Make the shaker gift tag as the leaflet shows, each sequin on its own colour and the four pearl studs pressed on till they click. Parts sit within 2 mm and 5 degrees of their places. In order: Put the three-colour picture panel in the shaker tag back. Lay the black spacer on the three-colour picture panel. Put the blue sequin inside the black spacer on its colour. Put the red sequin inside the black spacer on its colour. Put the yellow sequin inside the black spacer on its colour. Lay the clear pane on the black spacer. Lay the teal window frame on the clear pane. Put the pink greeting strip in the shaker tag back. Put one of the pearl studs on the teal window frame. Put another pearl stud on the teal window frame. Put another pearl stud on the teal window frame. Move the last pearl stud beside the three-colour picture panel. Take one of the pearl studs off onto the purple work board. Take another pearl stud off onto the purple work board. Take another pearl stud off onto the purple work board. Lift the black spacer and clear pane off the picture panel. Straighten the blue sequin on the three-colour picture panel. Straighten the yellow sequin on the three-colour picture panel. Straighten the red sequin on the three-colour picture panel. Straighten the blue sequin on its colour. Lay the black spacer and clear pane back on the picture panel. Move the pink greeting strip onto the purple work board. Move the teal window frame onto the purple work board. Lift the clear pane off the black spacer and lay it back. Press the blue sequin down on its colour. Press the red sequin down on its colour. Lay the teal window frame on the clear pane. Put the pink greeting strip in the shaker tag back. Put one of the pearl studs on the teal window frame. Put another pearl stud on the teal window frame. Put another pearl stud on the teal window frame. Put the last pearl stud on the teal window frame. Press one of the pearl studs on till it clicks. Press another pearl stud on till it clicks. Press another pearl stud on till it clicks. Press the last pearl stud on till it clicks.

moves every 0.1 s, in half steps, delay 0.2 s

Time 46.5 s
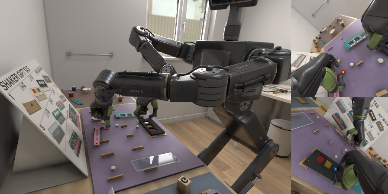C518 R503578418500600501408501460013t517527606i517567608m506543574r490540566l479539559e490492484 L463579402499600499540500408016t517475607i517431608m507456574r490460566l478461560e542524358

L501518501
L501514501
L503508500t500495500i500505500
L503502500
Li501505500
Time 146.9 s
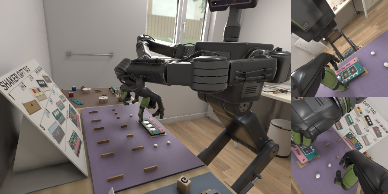C518 R484571441499600500428499431009t517530606i518564607m506544574r490540566l478539559e497499532 L508572410500600500408500461076t518502625i520400626m505421624r490460566l479461559e541516358

hold
Lt499501500
hold
hold
hold
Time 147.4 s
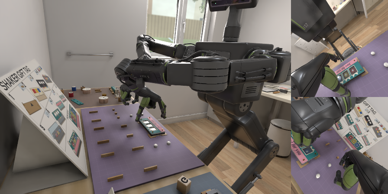C518 R484571441499600500428499431009t517530606i518564607m506544574r490540566l478539559e497499532 L508572410500600500408500461096t515512623i524394624m506394626r490460566l479461559e541516358

L504500499t500490501i500514501m500511499
L504504499500500503500t500489501i500515501m500512499
L504508499t500487501i500513500m500512500
L504512499t500495500
L504516499t500495500m500505500
L504518499t500495500i500503500
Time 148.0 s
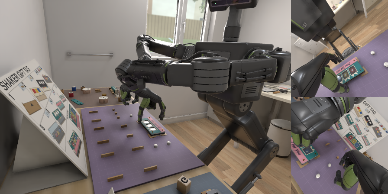C518 R484571441499600500428499431009t517530606i518564607m506544574r490540566l478539559e497499532 L508573409499600500408499461079t515501624i524409625m506405625r490460566l479461559e541516358

L504518499t500497500i500501500
L503518500t500499500m500501500
L501514499
L503510500
L503506500
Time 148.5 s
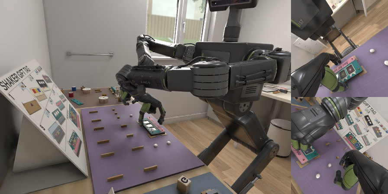C518 R484571441499600500428499431009t517530606i518564607m506544574r490540566l478539559e497499532 L508578409499600500408499460069t515495624i524412625m506410625r490460566l479461559e541519358

L503504500
hold
hold
Lt500494500i500507500m500506500
Lt500488500i500513500m500512500
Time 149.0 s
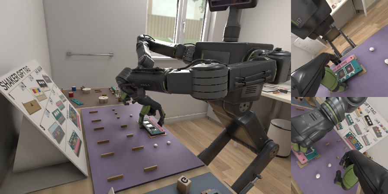C518 R484571441499600500428499431009t517530606i518564607m506544574r490540566l478539559e497499532 L508580410499600500408499461070t515495624i524411625m506411625r490460566l479461559e541520358

Lt500488500i500513500m500512500
Lt500499500i500504500m500512500
Lt500496500i499501500m500499500
Lt501488499i499504500m500501499r500499498l500500498
Lt501480498i499507499m500504498r500500497
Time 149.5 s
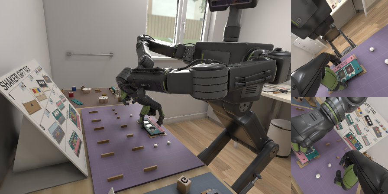C518 R484571441499600500428499431009t517530606i518564607m506544574r490540566l478539559e497499532 L508580410499600500408499461057t515492625i524420625m506420626r490460566l479461559e541520358

Li499508499m500507498r500500497l501500497
Lt501481498i499511499m500509498r500500497
Lr500500497l501499498
Lr500500497l500500498
Lr500500497l500500498
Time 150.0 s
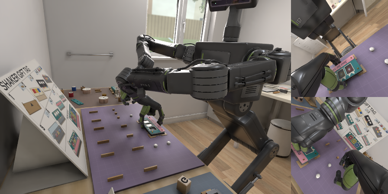C518 R484571441499600500428499431009t517530606i518564607m506544574r490540566l478539559e497499532 L508580410499600500408499461055t515489624i524419625m506419625r490460562l479461556e541520358

hold
Lr500499497l500499498
hold
L503498497
Lt502481498r500499499l500499498
hold
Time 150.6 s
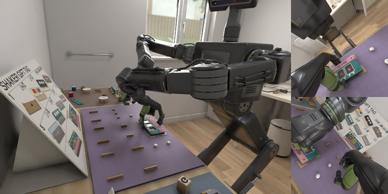C518 R484571441499600500428499431009t517530606i518564607m506544574r490540566l478539559e497499532 L508580410499600500408499461055t515489624i524419625m506419625r490459558l479459553e541520358

hold
Lr499499499
L501496499
L501494499
L503492500
L504492499
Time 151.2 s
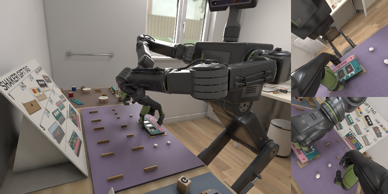C518 R484571441499600500428499431009t517530606i518564607m506544574r490540566l478539559e497499532 L508580409499600500408499461055t515489624i524419625m506419625r490458556l478458551e541520358

hold
L501496499
hold
hold
hold
L504496499
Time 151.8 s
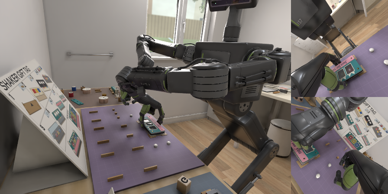C518 R484571441499600500428499431009t517530606i518564607m506544574r490540566l478539559e497499532 L508579409499600500408499461055t515489624i524419625m506419625r490458556l478458551e541520358

L504492499
L501490499
L501490499
L501490499
L503490500
L503490500
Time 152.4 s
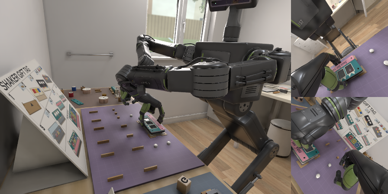C518 R484571441499600500428499431009t517530606i518564607m506544574r490540566l478539559e497499532 L508577409499600500408499461055t515489624i524419625m506419625r490458556l478458551e541519358

L501488499
L501488499
L503488500
L504490499
L504490499
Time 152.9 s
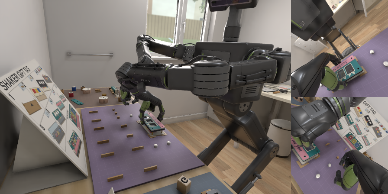C518 R484571441499600500428499431009t517530606i518564607m506544574r490540566l478539559e497499532 L508575409499600500408499461055t515489624i524419625m506419625r490458556l478458551e541518357

Le500492500
L501496499
hold
hold
hold
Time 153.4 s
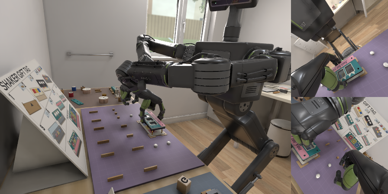C518 R484571441499600500428499431009t517530606i518564607m506544574r490540566l478539559e497499532 L508574409499600500408499461055t515489624i524419625m506419625r490458556l478458551e541517357

Rt500495500i499505500 L506496491
L508496483
L512496467
R504498496 L517496452
R513500487 L519496438e528496457
R525502474500502500500 L524496428e532490453
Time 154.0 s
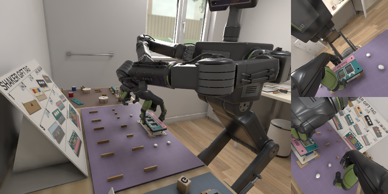C518 R484571441499600500428499431016t517525606i517569608m506544574r490540566l478539559e497499532 L510573404499600500408499460055t515489624i524419625m506419625r490458556l478458551e543517354

R546506450500506500500e471498432 L526496422e538492447
R563510430503508500500 L526496419e542494452
R573510417501508501500 L525494421
R572514422500508500500 L525498423t500481498i500510499m499508499r500499500
R553508440500506500500 L521494436
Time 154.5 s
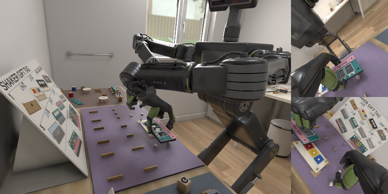C518 R494573429499600501425500434016t518525606i517569608m506544574r490540566l478539559e491498518 L516573384499600500408499460055t515489624i524419625m506419625r490458556l478458551e553515341

R534506466500504500500 L518494448
R517506486 L512496465
R506506497 L508496480
R500506503 L504498493
R500502503500500500500 L501498499
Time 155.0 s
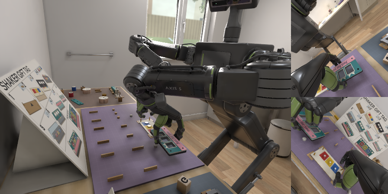C518 R505575418499600501422500437016t518525606i517569608m506544574r490540566l478539559e488501497 L520572370499600501408499461055t514489624i524419625m506419625r490457556l478458551e562515333

hold
R501498501
Lt503481498
hold
hold
hold
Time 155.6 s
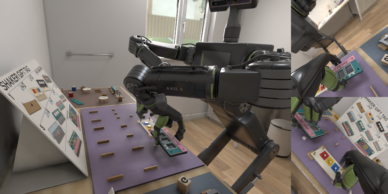C518 R505576418499600501422500437016t518525606i517569608m506544574r490540566l478539559e488502496 L520572369499600500408499461055t515489624i524419625m506419625r490457556l478458551e562515333

hold
L500498503
hold
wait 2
R497512497
R494524494501500499500
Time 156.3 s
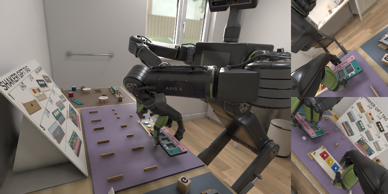C518 R505576418499600501422500437016t518525606i517569608m506544574r490540566l478539559e488502496 L520572369499600500408499461055t515489624i524419625m506419625r490457556l478458551e562515333

R497526497
R500520500
R501512501
R501506501
hold
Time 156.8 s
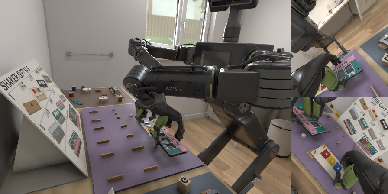C518 R504581417500600502422501437016t518525606i517569608m506544574r490540566l478539559e487505495 L520572369499600500408499461055t515489624i524419625m506419625r490457556l478458551e562515333

R501500501
Rt500504500i500495500 Lt500481498i499510499m500508499
hold
Rt500504500i501495500
Ri501495500
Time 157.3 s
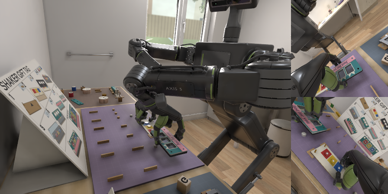C518 R504583417500600502422501437013t518527606i517566608m506544574r490540566l478539559e487506495 L520572369499600500408499461055t515489624i524419625m506419625r490457556l478458551e562515333

Rt500502500i501495500
Rt500502500i500495500
Rt500503500i500495500
Rt500503500i500495500
Rt500501499i500499499
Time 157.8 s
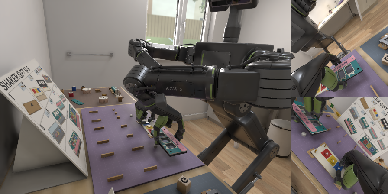C518 R504583417500600502422501437005t517531606i518559608m506544574r490540566l478539559e487506495 L520572369499600500408499461055t514489624i524419625m506419625r490457556l478458551e562515333

Rt501503498i501497498m500500497r500500498l501500498 Lt502481498
Ri501497497r500500497
Rt500504498i501495497m500500497r500500497l501500497
R500496500i501494498m500500497r500500497
R499494499m500500497r500500497l500500498
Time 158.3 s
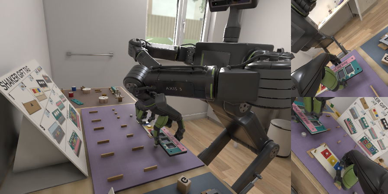C518 R504582417500600502422501437005t518532607i518559608m507544571r490540564l479539557e487506495 L520572369499600500408499461055t514489624i524419625m506419625r490457556l478458551e562515333

R497494497m500500497r500500497l500500498
hold
Rm500500497r500501498l500501498
hold
hold
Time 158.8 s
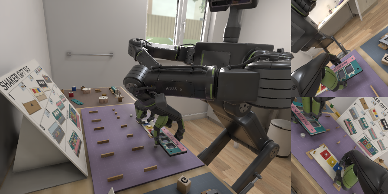C518 R503582417500600502422501437004t518532607i518559609m507544567r490540560l479540554e487506495 L520572369499600500408499461055t514489624i524419625m506419625r490457556l478458551e562515333

R499498499m500501499r500501499l500501499
R496498499
R497500500 Lt503481498
R499502501t500503498i501496497r500501499
R501502501t500501499i500498499r499500500
